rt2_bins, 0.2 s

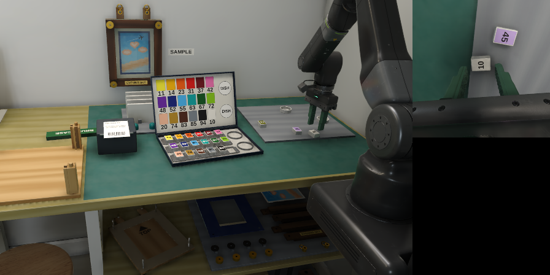R 552 -110 855, 0 0 -100, 98 22 0, 43. Base. Camera -512 598 1382, 86 -25 -45, -25 -97 5

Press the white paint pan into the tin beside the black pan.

0 128 129 124 128 128 124 156 128 128 128
